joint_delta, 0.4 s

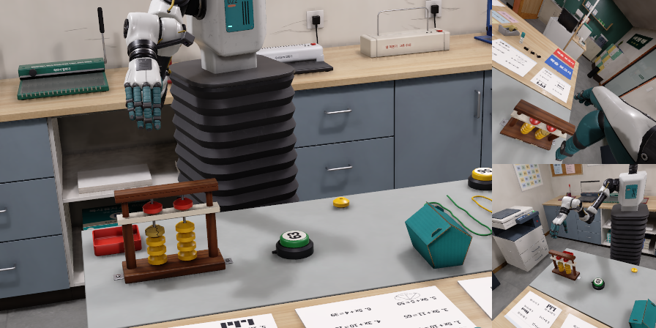R joints 41 28 94 15 -89 14, 586 -437 1128, 15 -6 -99, 94 -31 16, 96, tips 15 -12 123, 21 106 124, 4 106 125, -13 107 122, -28 104 102. Torso joints 412. Base. Camera 2218 -930 1590, -87 37 -32, 41 91 -6

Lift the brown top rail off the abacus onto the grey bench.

R507508479589453488500t500500500i500500500r500500500 B500500500
